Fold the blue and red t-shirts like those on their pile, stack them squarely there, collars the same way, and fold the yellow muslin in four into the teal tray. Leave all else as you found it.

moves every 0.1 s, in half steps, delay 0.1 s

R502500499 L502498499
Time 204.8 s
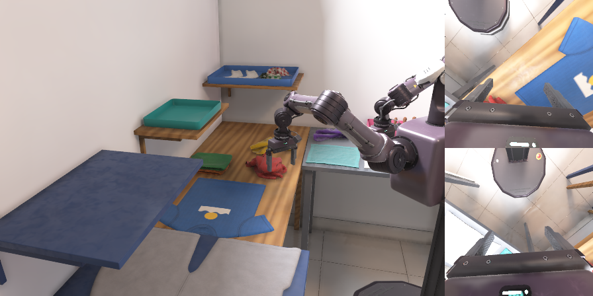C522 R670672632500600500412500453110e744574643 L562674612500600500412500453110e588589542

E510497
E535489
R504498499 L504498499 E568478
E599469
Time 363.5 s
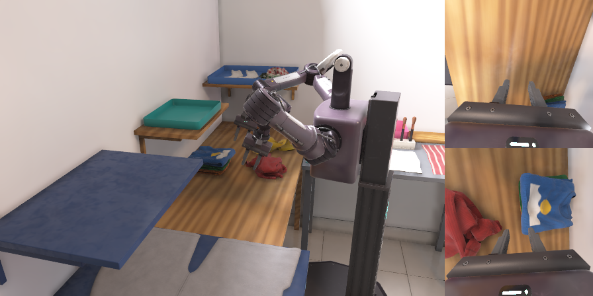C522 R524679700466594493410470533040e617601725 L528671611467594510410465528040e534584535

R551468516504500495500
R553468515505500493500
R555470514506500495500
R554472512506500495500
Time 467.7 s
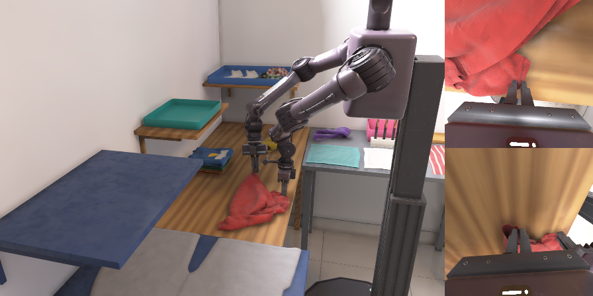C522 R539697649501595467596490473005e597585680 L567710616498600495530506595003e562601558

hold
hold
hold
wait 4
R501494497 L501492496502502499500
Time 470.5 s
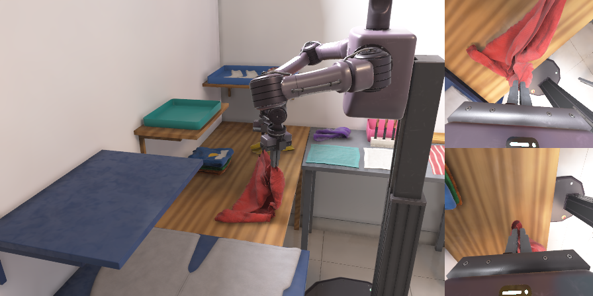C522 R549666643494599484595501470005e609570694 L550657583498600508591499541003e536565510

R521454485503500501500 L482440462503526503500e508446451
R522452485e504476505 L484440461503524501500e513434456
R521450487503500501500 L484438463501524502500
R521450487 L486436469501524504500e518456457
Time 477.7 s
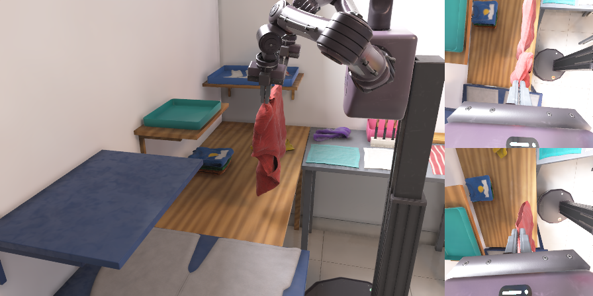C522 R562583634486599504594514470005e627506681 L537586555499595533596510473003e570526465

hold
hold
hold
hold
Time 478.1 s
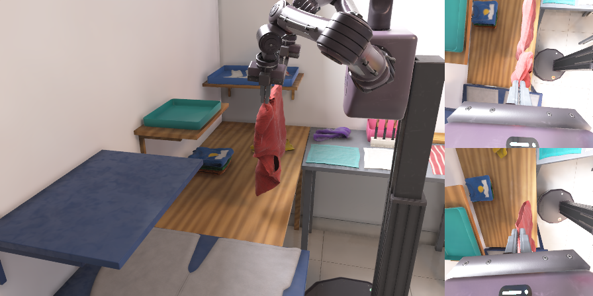C522 R562583634486599504594514470005e627506681 L537586555499595533596510473003e570526465

hold
R503498503
hold
hold
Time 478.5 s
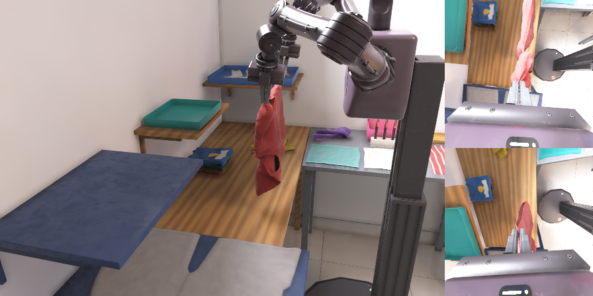C522 R562583634486599504594514470005e627506682 L537586555499595533596510473003e570526465

hold
hold
hold
hold
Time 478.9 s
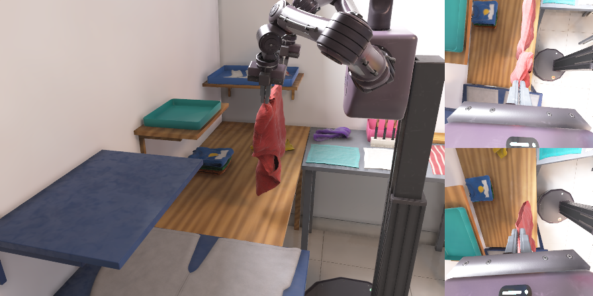C522 R562583634486599504594514470005e627506682 L537586555499595533596510473003e570526465

hold
hold
hold
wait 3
R504502499 L506498505497500503500
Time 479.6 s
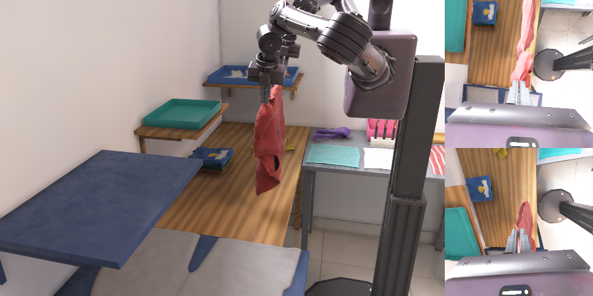C522 R562583634486599504594514470005e627506682 L537586555499595533596510473003e570526465

R504506499498500501500 L507496508493500504500
R502510499496500501500 L507494515489500504500
R502512499494500502500 L508492520485500505500
R502512499492500502500 L509492522481500506500
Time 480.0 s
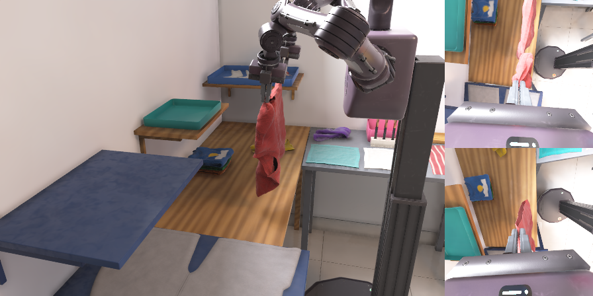C522 R562584634486599503594514470005e627507682 L538585557497596528595511472003e569522468

R504512499492500502500 L509492522483500505500
R503510497 L509492516487500504500
R503506497498500501500 L507494508490500503500
R503502495498500501500 L505496503
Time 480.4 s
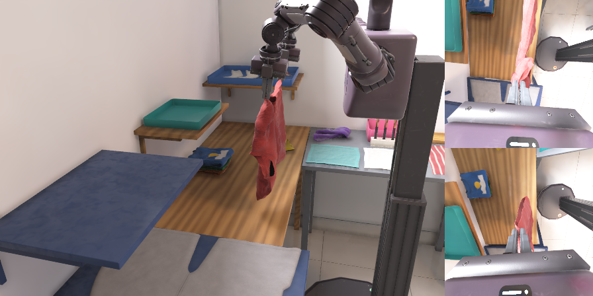C522 R562587634485599499594514469005e628509685 L539584562494599516595511471003e566513478

hold
R501498497 L501500497500500500500
hold
hold
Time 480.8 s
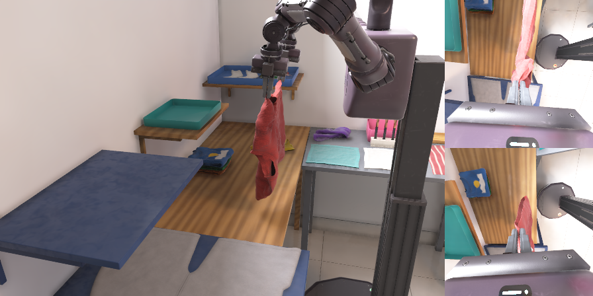C522 R562587633485599498594514469005e628510685 L540584562493599514595511471003e565512480

hold
hold
L504498499
hold
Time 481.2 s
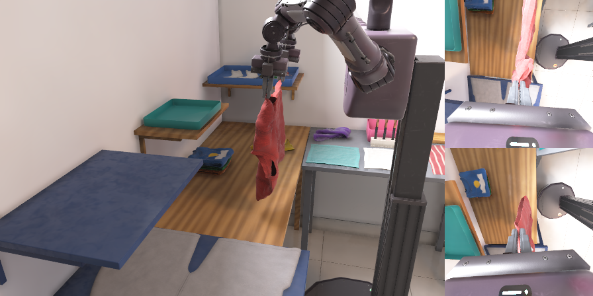C522 R562587633485599498594514469005e628510685 L539584562493599513595511471003e565512480

hold
hold
hold
hold
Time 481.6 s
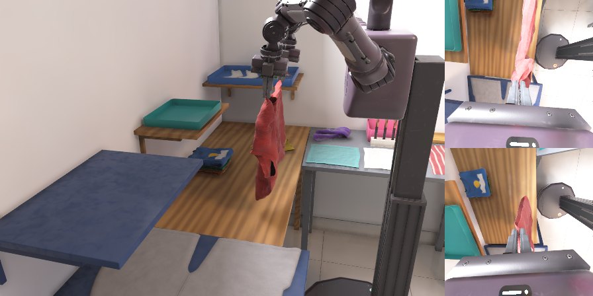C522 R562587633485599498594514469005e628510685 L540584562493599513595511471003e565512480

hold
hold
hold
hold
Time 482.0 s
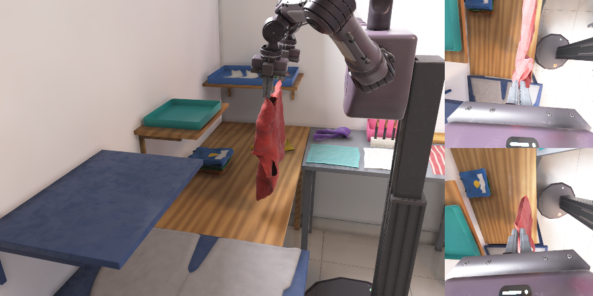C522 R562587633485599498594514469005e628510685 L539584562493599513595511471003e565512480

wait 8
R510500497499500496500 L510498497499500498500
R517502495498500494500 L517498493498500494500
R527504492497500490500 L526498488498500492500
R534506489496498487500 L533498485496502489500
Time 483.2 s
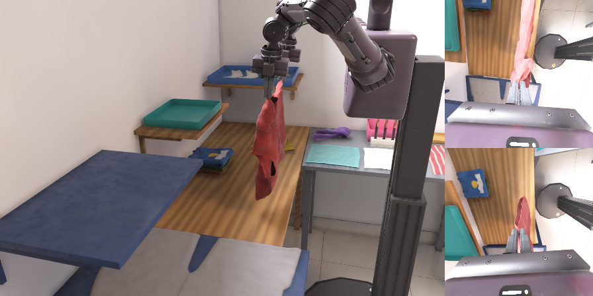C522 R564588633487599497594511469005e628510686 L541584561495599513595509471003e566512480

R542508487495498485500 L541498483496502487500e506496498
R546510486495498483500 L545498482495502485500e508496498
R548508485494498481500 L546498479495502483500
R546508488494500481500 L544498480495502483500
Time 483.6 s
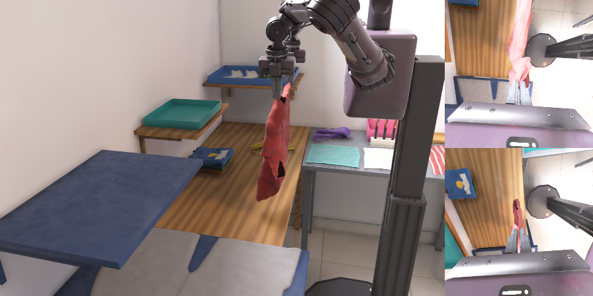C522 R572590630498600493595500470005e628511686 L549584558505599510595498470003e567512478

R542508487495500483500e501502502 L541498483495502485500
R536508489495498485500 L535498485496502487500
R529504491496498489500 L527498487497502490500
R521502493498500492500 L520498492498500492500
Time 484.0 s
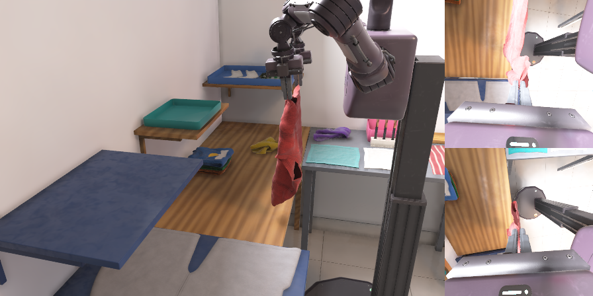C522 R580592627511599490595486471005e628512687 L557583554516598506594486469003e568513477

R511502496
R506500498
hold
L504498499
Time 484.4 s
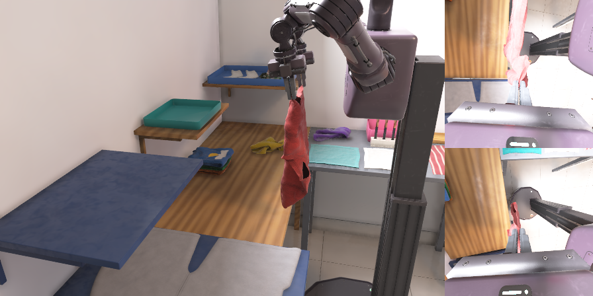C522 R583592627515598488594482471005e627513687 L559583553520598505593483469003e568513476

hold
hold
hold
R503502501 L502502499
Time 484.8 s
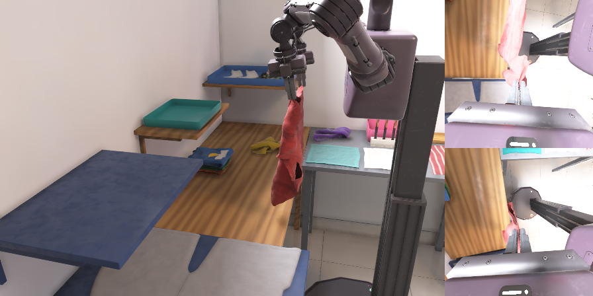C522 R583592627515598488594482471005e627513687 L560583553520598505593483469003e568513476

R503510501e498510501 L502510499e499506504
R502524499e497524499 L502524499e499520504
R502536499e497536499 L502536499e497534505
R502546499e496542499 L502546499e495542504
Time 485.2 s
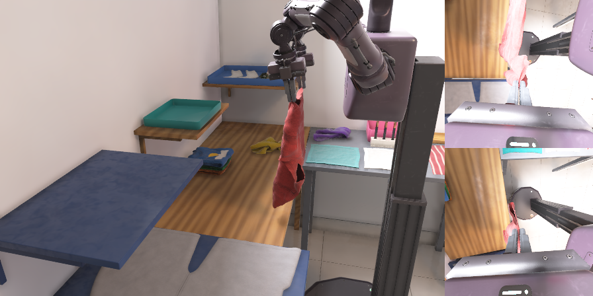C522 R583595627515598488594482471005e627515687 L559586553520598505593483469003e568515476

R502548499e496544501 L504548499e495544504
R504546499e496544501 L504546499e495542504
R504538499e498540501 L503538501e497538505
R504536499e499538498 L504536501e499536504
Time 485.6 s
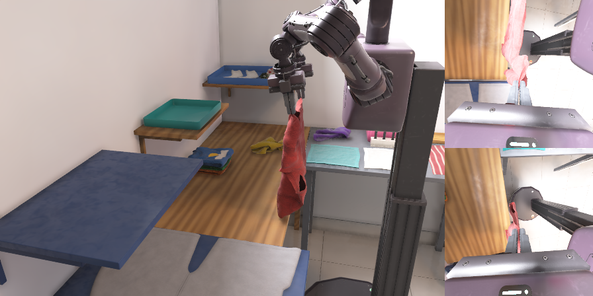C522 R583606627515598488594482471005e627525688 L559597553520598505593483469003e567525476

R502536499e499538498 L504536499e499538504
R502540499e497542499 L504540499e497540503
R502540499e498542501 L502540499e497540503
R502540499e498540501 L502540499e497538505
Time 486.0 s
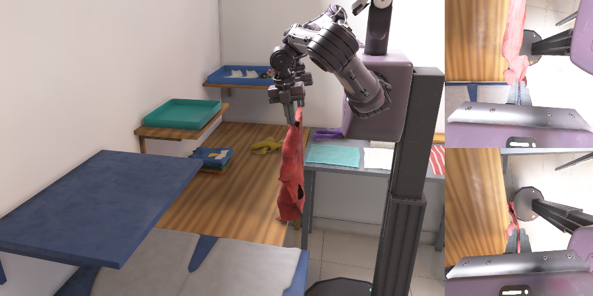C522 R583614627515598488594482471005e627534687 L560605553520598505593483469003e568534476

R504538499e499538498 L502538499e497538505
R504538499e499540498 L502536499e497538505
R502534499e499540498 L504534499e499538504
R502528499e503538497 L504528499e501534504
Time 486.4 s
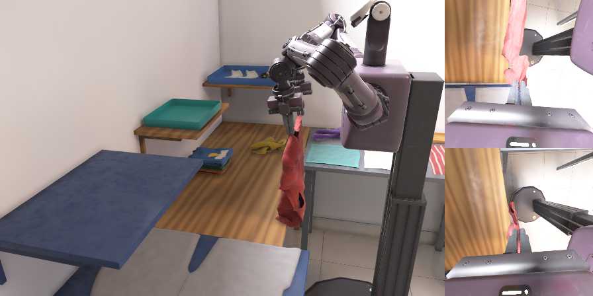C522 R583623627515598488594482471005e627542687 L559614553520598505593483469003e568543476

R502514499e501522497 L502516499e501520504
Le497506505
hold
L504500499
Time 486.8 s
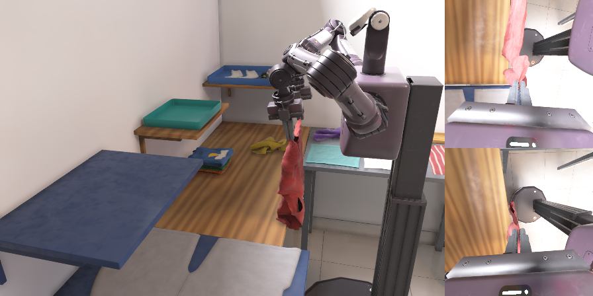C522 R583627627515598488594483471005e628547687 L559618553520598505593483469003e568548476

hold
hold
R499506503 L496504501
R493514504501500502500 L489508504501500502500
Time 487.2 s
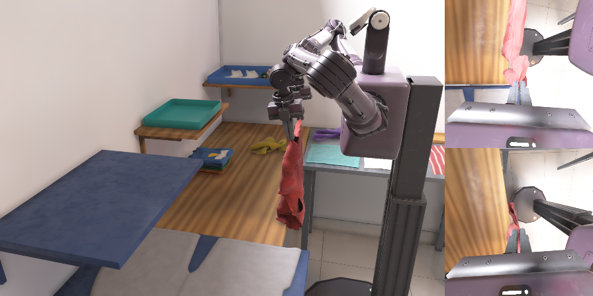C522 R583627627515598488594482471005e627547687 L559618553520598505593483469003e568548476

R483520507501500504500 L479516507499500504500
R478526509500500506500 L471520507500500506500
R474532510500500508500 L465526509502500506500
R472536511502500508500 L461528510502500508500
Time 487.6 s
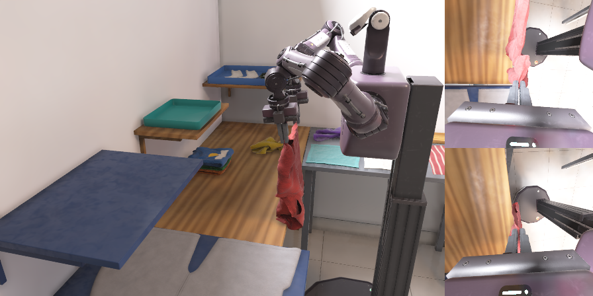C522 R579632628512599489595486471005e625549688 L554622554517598505594486469003e566548478

R470536511502500508500 L459530511502500508500
R469536510502500508500 L459530511502500508500
R470534511502500508500e479504494 L461530510502500508500
R470534511502500508500 L461530510503498510500
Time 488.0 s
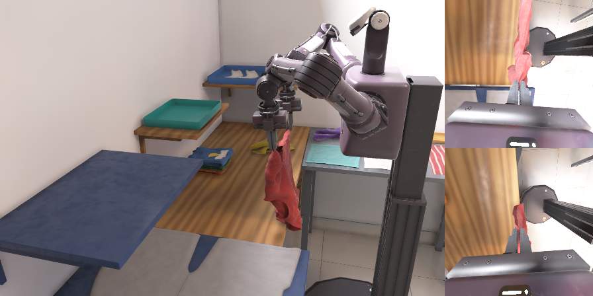C522 R571640631507599490595491471005e621551688 L544629557512599507595491469003e562550481

R470532511502502508500 L462530512503498510500e486504515
R472532511502502508500 L462532512503500510500e484504516
R472532511502500508500 L461532510503500510500e483508514
R472532511502500506500 L461532510503498510500e483508514
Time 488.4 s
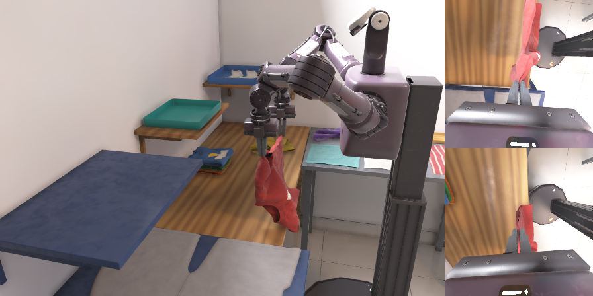C522 R564648634501600492595496470005e616553687 L535636560505599509595498469003e559551484

R472530511502500506500 L461532510504498511500
R471528509502500506500e475522501 L461532510504500511500
R471528509502500506500e475532506 L464534511503500510500e476524512
R472530511502502508500 L462532512503498510500e473532508
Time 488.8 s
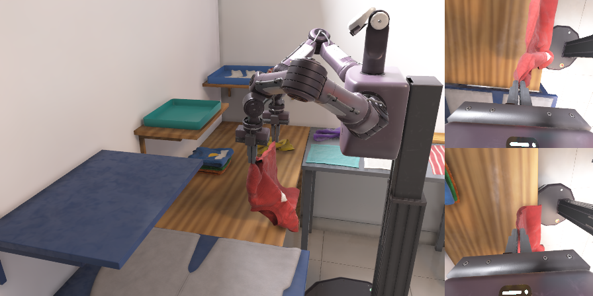C522 R557655636497600493595501470005e612556687 L526644562498599511595506470003e555553487

R472530511502502508500 L462532512503498510500
R472528511502500506500 L463532509503500510500
R472528511502500506500 L463534509504500511500
R471528509502500508500 L464534511504498511500e480528510
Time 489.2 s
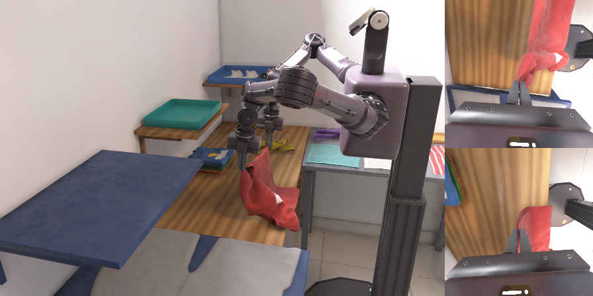C522 R551662638493600495595505470005e607561687 L517651564491599513595513471003e550558489

R472528511502500508500 L464532511503498510500e478536509
R472528511502500506500e481526500 L463534509505500509500
R472530511502502506500e480536504 L463534509505500509500
R473530508502502508500 L465534509503498510500
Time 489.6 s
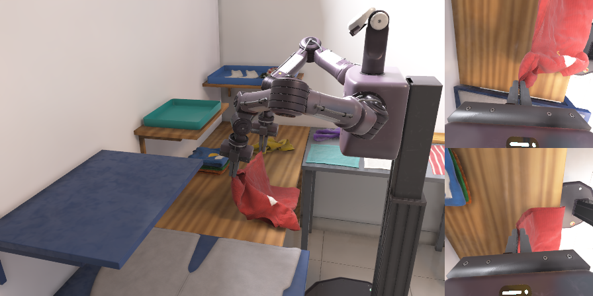C522 R544668641489599496595510470005e604565686 L509659567484597516594520472003e546565491

R474528510502500508500 L466532511504498511500
R474528510502500506500 L466532511504500511500
R471528509502500506500 L464532511504500511500e484532516
R471528509502500508500 L463534509504498511500e484542509
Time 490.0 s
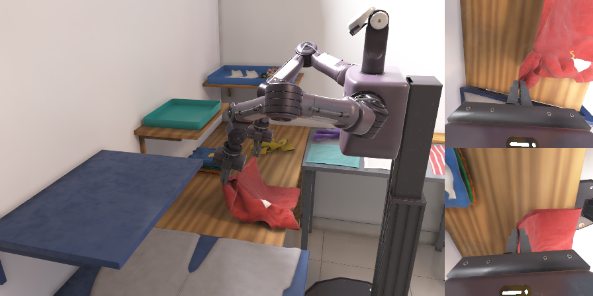C522 R537675643484599498594515469005e600570686 L500667569476596518592528473003e544568494

R471528509502500508500 L463534509504498511500
R473526508502500508500e484526495 L465534509504498511500
R474528510502500508500e487536500 L466534511503500510500
R474528510502502508500e490536501 L466534511503500510500
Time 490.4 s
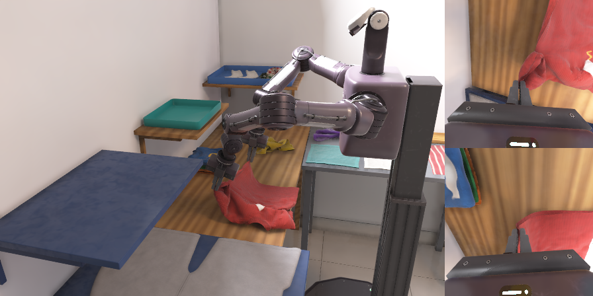C522 R531681645479598499593520470005e597575685 L492675572469593520590536475003e541576496

R474528510502502506500e489536497 L464534511504498511500e488538514
R473526508502500506500e489538499 L466532511504498511500e491546511
R477524507502500506500 L469530508503498510500
R479520507502500506495 L473526506503500510500
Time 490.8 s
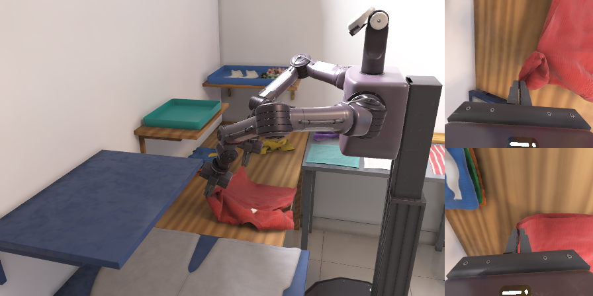C522 R524688647475597501592524469005e595583685 L484683574462590521588542477003e538583499

R485514507502500506500 L482520503502500508500
R493508504 L489512504
R498502501 L497504503501500502500
R502500499 L501498502501500502500
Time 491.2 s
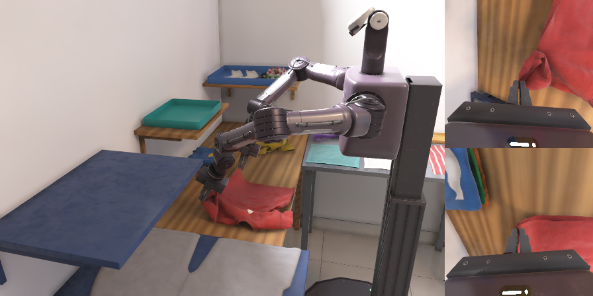C522 R521691648472596502591527469005e594585684 L480687575458588522586546477003e537587501

R502500499
L501498497
hold
hold
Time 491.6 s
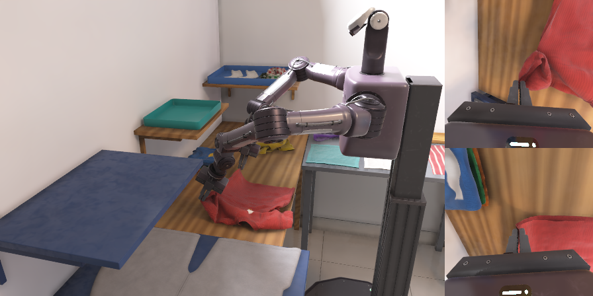C522 R521691648472596502591527469003e593586684 L479687575458588523586547478003e537587501

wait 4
R497502503501500502500 L496502501501500502500
R489506505501500504500 L490504503501500504500
R482510508501502504500 L482510503501500504500
R476512510502502506500 L474514504502498506500
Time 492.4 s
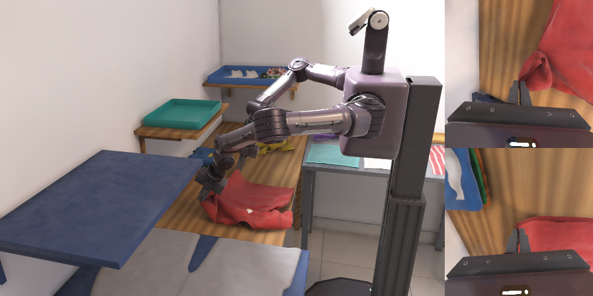C522 R519692649471596502591529469003e593586684 L478688576457587523585548478003e537587502

R469516510502500508500 L470518505502498508500
R468520512502500508500 L466518506503500510500
R468520512502502508500 L466520506503500510500
R468518512503502510500 L464520507503498510500
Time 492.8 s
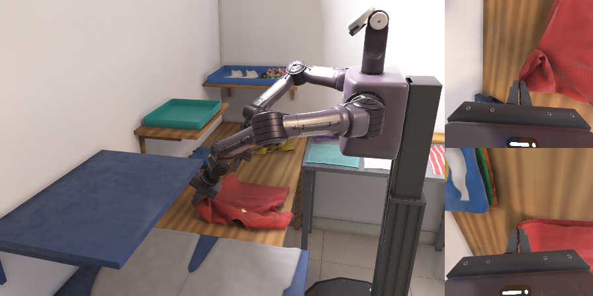C522 R512697652466594504589533469003e590590682 L470692577452584524582553479003e536591505

R468518510503500510500 L466520504504498507500
R470518511503500510500 L466520504504498507500
R470518511503500510500 L466522504502500508500
R471516509502500508500e486530483 L468522504500500506500
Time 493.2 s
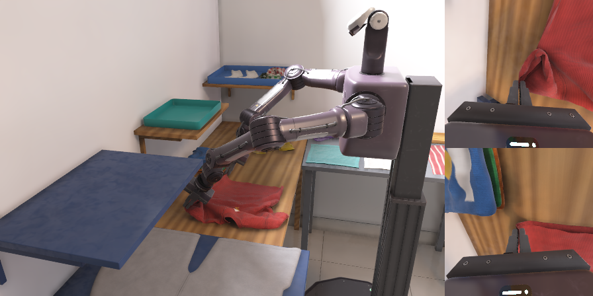C522 R505701654460592506587540469003e588594679 L462698579447581526579558482003e536596509

R476514510504502507500e489530485 L470518503502500506500
R480512508502502508500 L473514502
R485508505502500506500 L480510498501498504500
R492506502501500504500 L489506499
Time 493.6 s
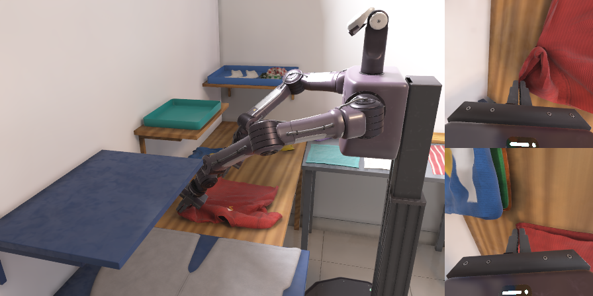C522 R499705656456589507584544470003e587599677 L455702580445579527578560482003e536601514

R497502503 L496502499
R501498502
hold
hold
R503498501500500500524 L501498497500500500525
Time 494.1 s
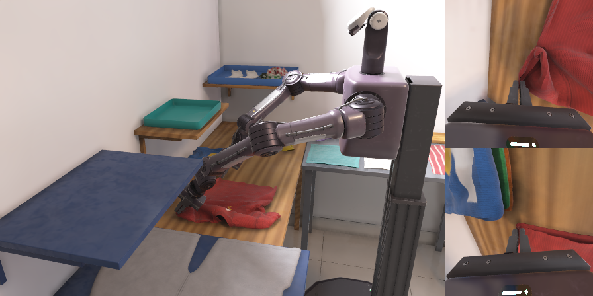C522 R498705656455589508584545470003e586600676 L454703580444578527577561483003e536603516

hold
hold
hold
hold
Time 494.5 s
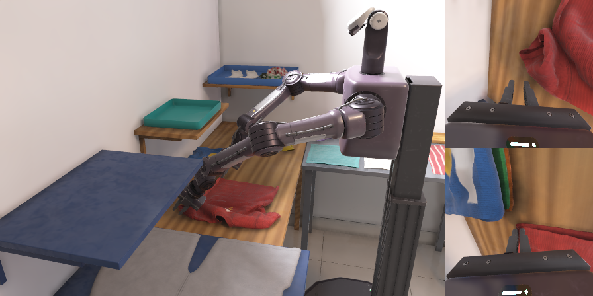C522 R498705656455589507584545470005e586600677 L454703580444579527577561483026e536603516

hold
hold
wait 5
R501498497
hold
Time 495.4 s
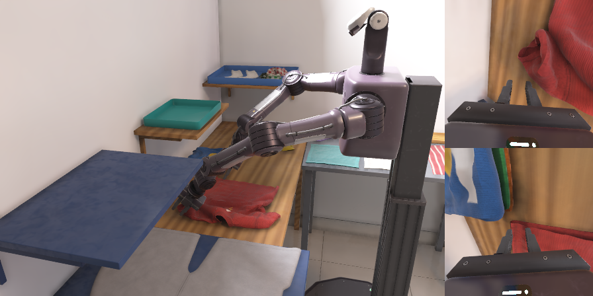C522 R498705656455589507584545470027e586600677 L454703580444579527577561483028e536603516

hold
hold
R504484499 L504484499501500502500
R504468499503500501509 L503468497501500504512
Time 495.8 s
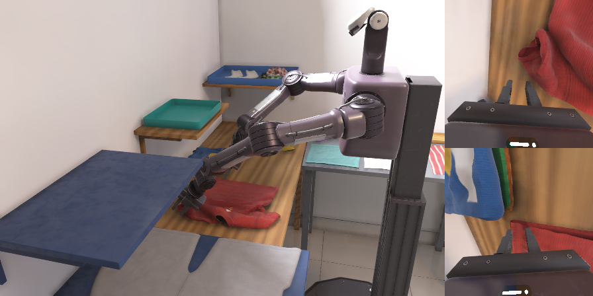C522 R498705656455589507584545470027e586600676 L454703580444578527577561482028e536603516

R506454498503500503500 L505454494502500506500
R511452496 L508450493501498504500
R518456497499500496500 L517454488503488495500
R524464497499500490500 L529464485506480486500
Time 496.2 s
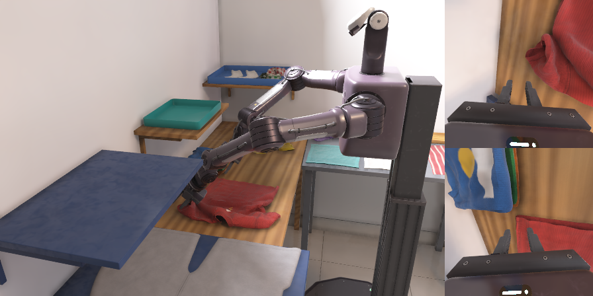C522 R499696656454588509583546470036e588595679 L455693579442577527576563485032e536597511

R532470496498500488500 L543470478509476481500
R542476493498500488500 L556474470508474479500
R548478493498498488500e506478506 L565476467508474479500
R550480493498498488500 L571480467508476479500
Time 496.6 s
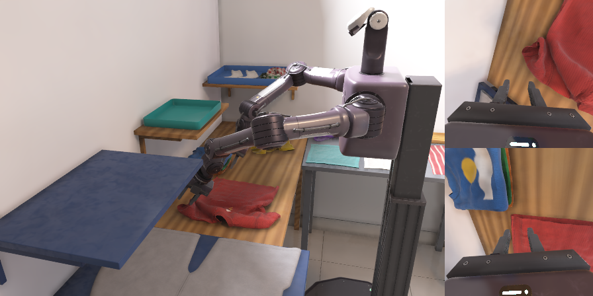C522 R506690654462592507587539470036e591590682 L465687573449583521586552503040e537592504

R553482494498500488500 L571484467508476479500
R553486494498500486500 L570488470508476479500
R548490493498500486500 L565490473508476479500
R544492493498500488500 L558494478508474479500
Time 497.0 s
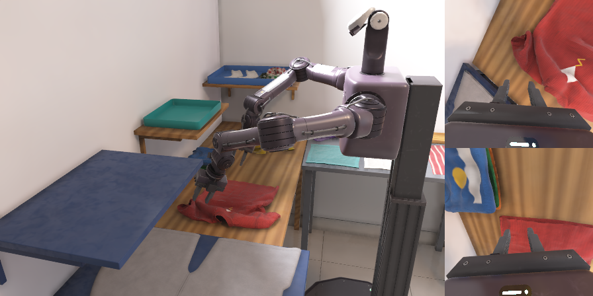C522 R518686653471595506591529470036e594586685 L480684567459589518590537522040e540590494

R538494494499500490500 L547498481507472481500
R536496493498500492500 L539500486504470486500
R534498494498500492500 L534498489503470489500e497498505
R532498496500500494500 L532498488503470489500e497498505
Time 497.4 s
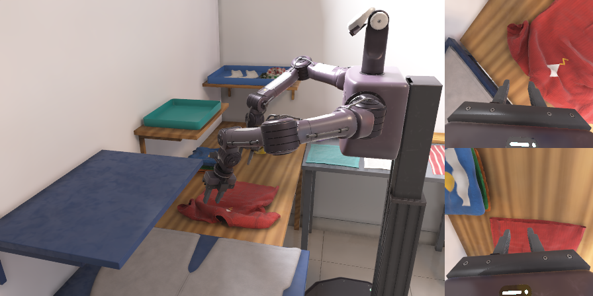C522 R525685651478597504593523470036e596585687 L490683563467593515587524543040e542590489

R532498496500500494500 L532498488503468489500e497502505
R530498495498500494500 L531500486503468489500e497502505
R529496493498498494500 L528498489503468491500e495502506
R530496495500500494500 L528498489503468491500
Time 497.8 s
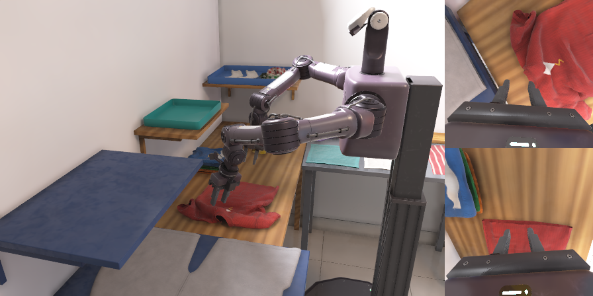C522 R532685651482598504594518470036e598585688 L496684560472596509576516563040e542590489

R528496495500500494500 L527498492503470489500
R527498494498500494500 L526500490501470489500
R527498494498500494500e499492498 L524500490501468489500
R526498496500500494500e497492497 L525500492503468489500
